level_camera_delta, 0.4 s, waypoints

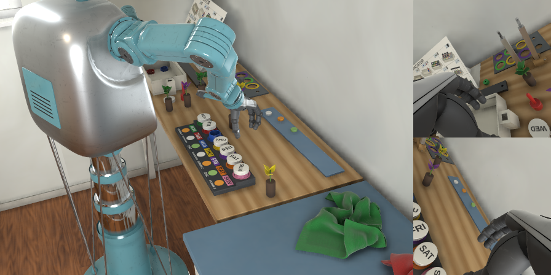R 56 794 1337, 0 100 0, 70 0 71, 54, tips 15 12 125, 21 81 125, 4 81 125. L -265 784 1961, 0 100 0, -70 0 -72, 59, tips 15 -10 125, 21 -84 126, 4 -84 125. Base. Camera 983, -4 52 85, 100 8 0

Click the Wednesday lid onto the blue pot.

R606452587501510500499t500500500i500500500m500500500 L530625474500507499501t500500500i500500500m500500500 B500500500
